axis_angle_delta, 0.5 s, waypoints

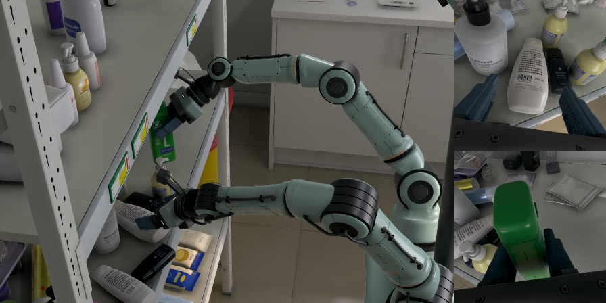R 645 -196 139, 70 43 -57, 49 -87 -5, 39. L 583 66 91, 70 -39 -60, -49 -87 0, 85. Camera 201 1121 1112, 15 -78 -61, -98 -18 -2

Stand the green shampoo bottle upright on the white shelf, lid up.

right position: 0.9 0.0 -3.0; rotation: -0.63 -0.64 -0.44 3.3; gripper: 3.4
left position: 0.0 0.1 -0.1; rotation: 0.31 0.66 0.68 0.4
